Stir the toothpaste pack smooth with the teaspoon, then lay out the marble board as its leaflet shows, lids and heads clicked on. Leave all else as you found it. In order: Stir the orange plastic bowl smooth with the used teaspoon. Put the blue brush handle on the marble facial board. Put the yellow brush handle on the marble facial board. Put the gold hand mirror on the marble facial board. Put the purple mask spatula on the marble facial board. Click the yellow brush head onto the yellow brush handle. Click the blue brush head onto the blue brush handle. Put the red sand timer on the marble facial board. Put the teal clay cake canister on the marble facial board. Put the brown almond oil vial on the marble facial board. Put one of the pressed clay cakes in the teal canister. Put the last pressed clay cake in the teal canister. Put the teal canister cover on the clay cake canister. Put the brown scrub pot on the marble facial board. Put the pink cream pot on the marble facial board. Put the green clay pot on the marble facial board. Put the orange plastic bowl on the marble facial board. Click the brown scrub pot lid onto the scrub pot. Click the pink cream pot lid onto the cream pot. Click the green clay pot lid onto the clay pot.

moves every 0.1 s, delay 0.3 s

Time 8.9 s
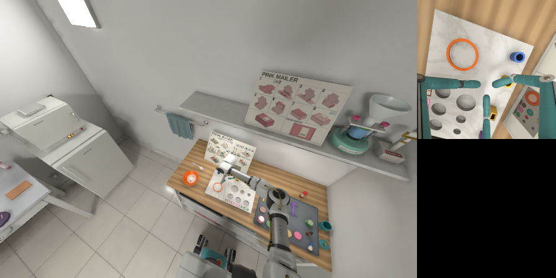C549 R534780380500600500558500582027t500480668i517510668m482510667e585683304

B514570500
B514567500
B513564500
B512560500
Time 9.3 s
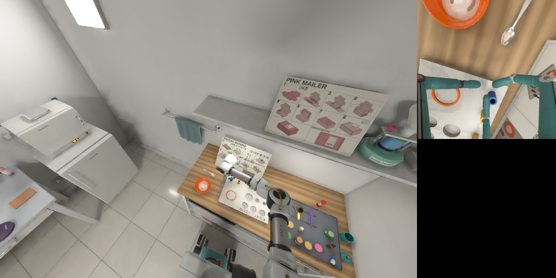C549 R535780380500600500558500582027t500480668i517510668m482510667e587683303

B511555500
B510549499
B508542499
B507535500
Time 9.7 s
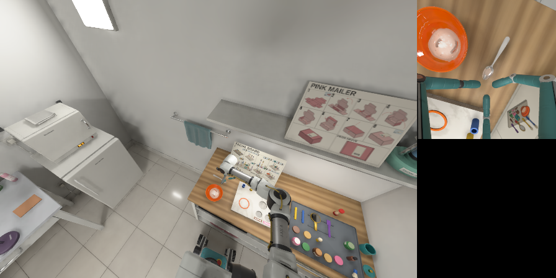C549 R536780379500600500558500582027t500480668i517510668m482510667e588683303

B506528500
B504521500
B502513500
B501506500
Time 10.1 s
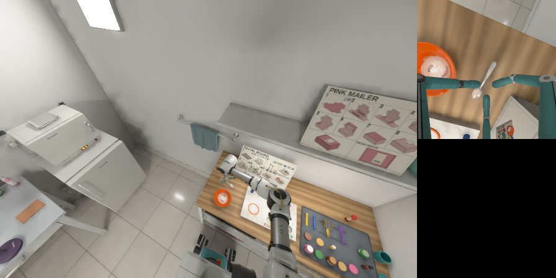C549 R537780379500600500558500582027t500480668i517510668m482510667e588683303

hold
hold
hold
hold
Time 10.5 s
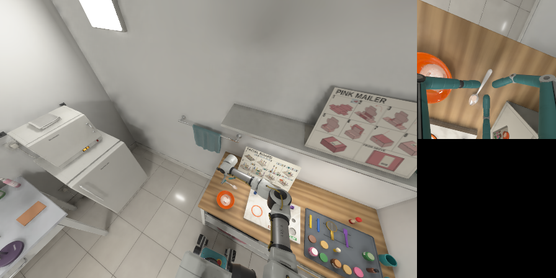C549 R537780379500600500558500582027t500480668i517510668m482510667e587683304

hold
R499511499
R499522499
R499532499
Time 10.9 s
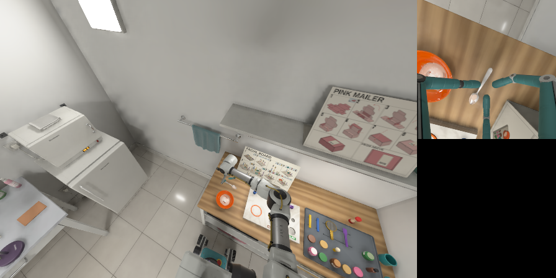C549 R536780380499600500558500582027t500480668i517510668m482510667e585683305

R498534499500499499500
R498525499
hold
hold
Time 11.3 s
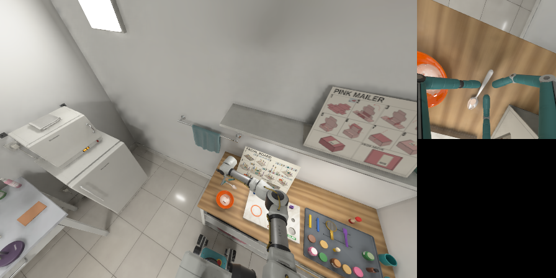C549 R536787380500600500558500582027t500480668i517510668m482510667e583686305

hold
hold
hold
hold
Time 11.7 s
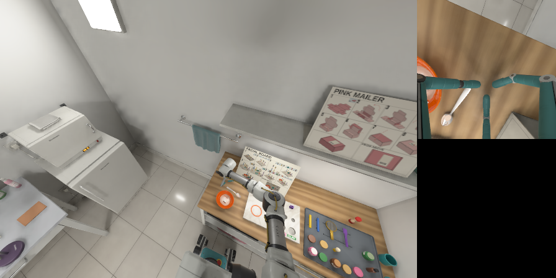C549 R535792380500600500557500582027t500480668i517510668m482510667e581690305

R500499498500495500500
R500499497500488500500
R501498495500475500500e504495500
R501497493500464500500e506493500
R502497490500455500500e509492499
R502497489500450500500e510493498
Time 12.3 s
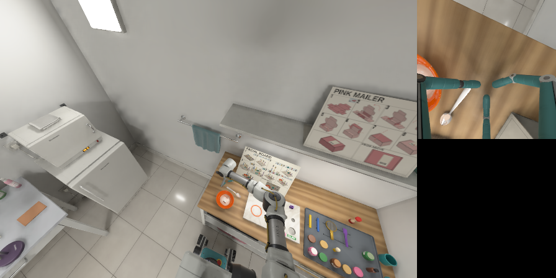C549 R536792379500600500554500584027t500480668i517510668m482510667e581690304

R503497489500447500500e510492499
R503497489500446500500
R503497488500446500500
R502497488500446500500
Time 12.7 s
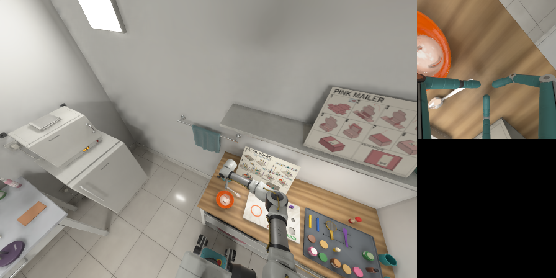C549 R536792377500600500514500599027t500480668i517510668m482510667e584687304

R503497489500445500500
R503497489500445500500e508492499
R502497489500445500500
R502497489500446500500
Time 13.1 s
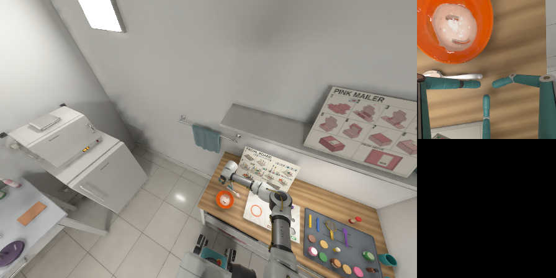C549 R538791373500600500457499590027t500480668i517510668m482510667e588685303

R503498488500446499500
R503497489500446499500
R503497489500445499500e507492498
R502498489500445500500e507490499
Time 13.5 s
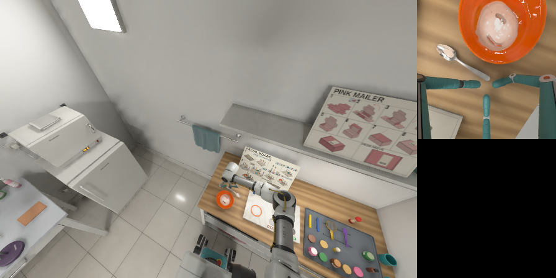C549 R539791370499600500414499550027t500480668i517510668m482510667e591683302

R503499488499446500500
R503500488499446500500
R503501489500447500500
R501503491500450500500
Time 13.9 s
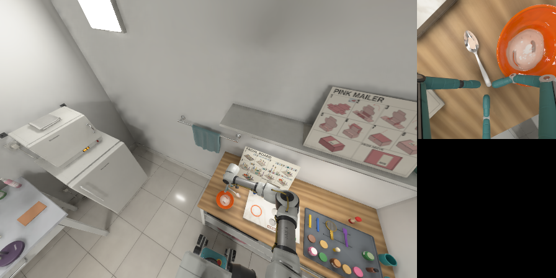C549 R540790367500600500400500494027t500480668i517510668m482510667e593680301

R500504494500460500500
R500505496500471500500e499498501
R500504498e498499501
R499502499500492500500
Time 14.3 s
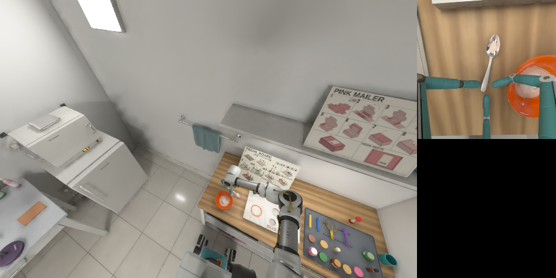C549 R541790364500600500420500441027t500480668i517510668m482510667e596678301

hold
hold
hold
hold
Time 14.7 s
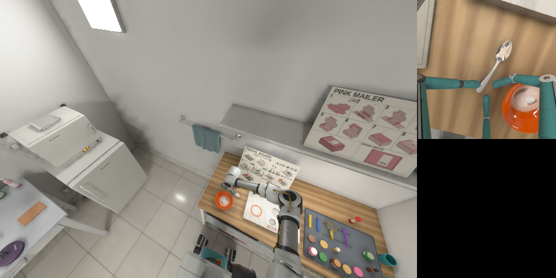C549 R541792363500600500437500422027t500480668i517510668m482510667e595678301

R499500499
R500502499
R501504499500501499500
R502506499
R502506499
R501506499
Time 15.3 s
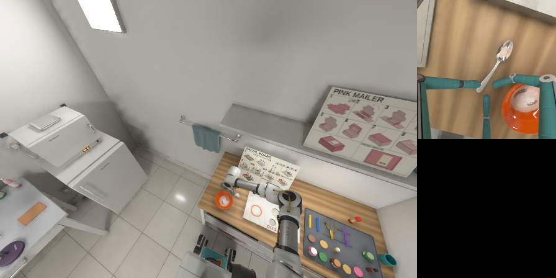C549 R541793363500600500438500422027t500480668i517510668m482510667e595679301

R501506500
R500506500
R500506500
R499506499
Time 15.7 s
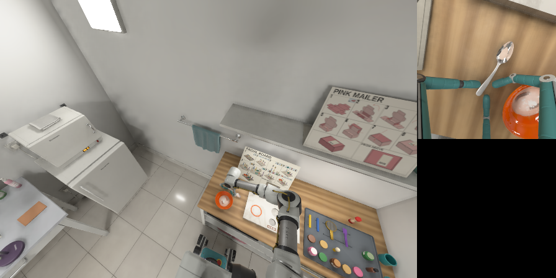C549 R542795363500600500437500422027t500480668i517510668m482510667e595680301

R499507499
R499507499
R499499499
hold
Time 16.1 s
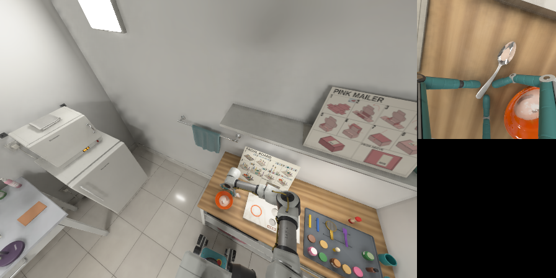C549 R542797363500600500437500422027t500480668i517510668m482510667e594681301

hold
Rt500499501
hold
hold
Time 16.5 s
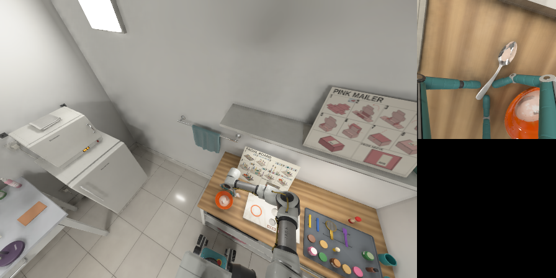C549 R542798363500600500437500422027t500480667i517510668m482510667e594682301

R499499499t500502500i498499500m502499500
Rt500505500i496497500m504498500
Rt500505500i496497500m504498500
Rt500505500i496498500m504498500
Rt500505500i495498500m504497500
Rt500505500i495498500m504497500
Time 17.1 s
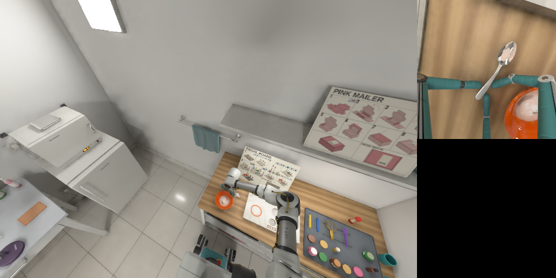C549 R542797363500600500437500422021t500483668i515508668m485509667e594682301

Rt500499500i500499500m504497500
Ri501500499m504497499
Rm504497499
Rt500503499i498499499m501499499
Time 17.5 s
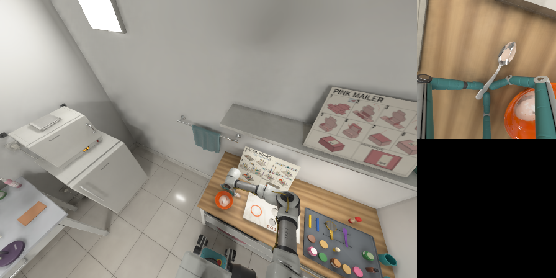C549 R542797363500600500437500422013t500487668i510507668m489507668e594682301

Rt500506497i495497498m502498498
Rt500508496i492495496m505496496
Ri494496497
R499497499m504495498
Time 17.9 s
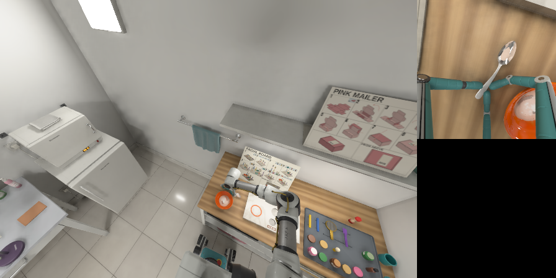C549 R542797363500600500437500422012t500486668i511507667m491506667e594682301

R499495499m504496498
R499491499
R499488500
R499489500
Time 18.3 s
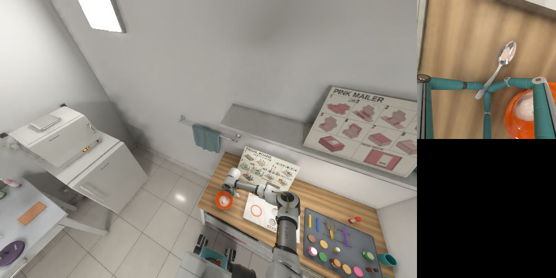C549 R542797363500600500437500422007t500487667i505506665m493506666e594682301

hold
hold
hold
hold
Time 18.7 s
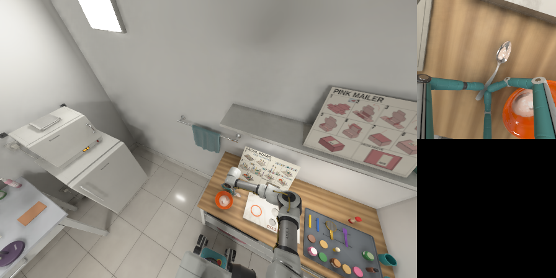C549 R542794363500600500437500422007t500488666i505506666m494507666e595680300

R499492499501500500500
R498484499502500502500
R496469496506499508500
R493457492511498515500
R490446487515496522500e560483457
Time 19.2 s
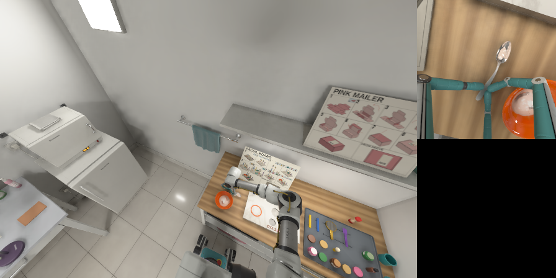C549 R542794363500600500437500422007t500488666i505506666m494507666e596680300

R486440484518495526500e563486448
R481439482519495528500e559493443
R475442479520495529500e552503441
R466453475520495529500
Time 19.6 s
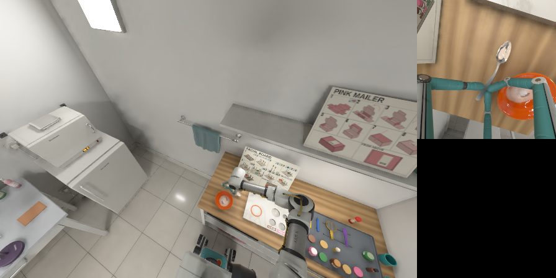C549 R540783362488599509438500421007t500488666i505506666m494507666e607675293

R457466471520494529500
R452481469519494528500
R451494469518495526500
R461503475514496521500
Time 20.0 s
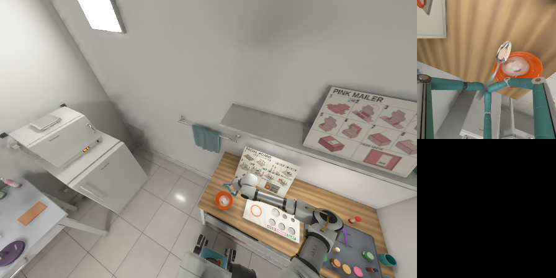C549 R531764358459587528443499418007t500488666i505506666m494507666e624675276

R473509482510497515500
R485508491506499509500
hold
hold
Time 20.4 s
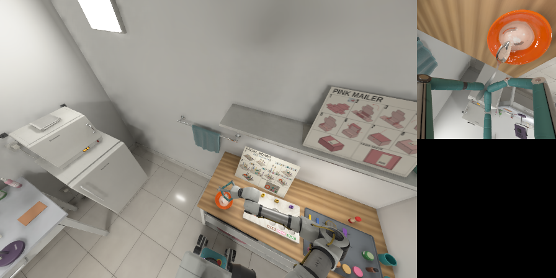C549 R515759350435565539448500415007t500488666i505506666m494507666e629689263

hold
hold
hold
R499499499
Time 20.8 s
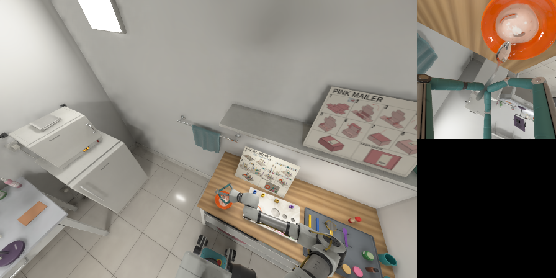C549 R512760348430558542449500414007t500488666i505506666m494507666e628696259

R498505498
R497515497
R499525498
R504531501
R505528508
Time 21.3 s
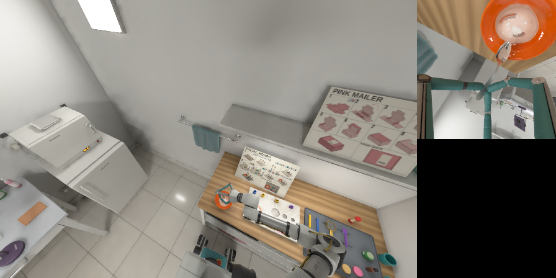C549 R512761348430558542449500414007t500488666i505506666m494507666e628696258

R500519515
R490510514
R479503505
R476500491
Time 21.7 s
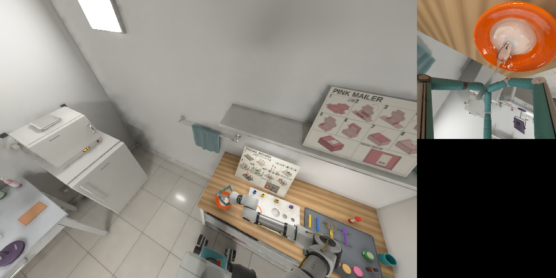C549 R513770349430558542449500414007t500488666i505506666m494507666e627700258

R482499477
R497499472
R513499474
R523499485
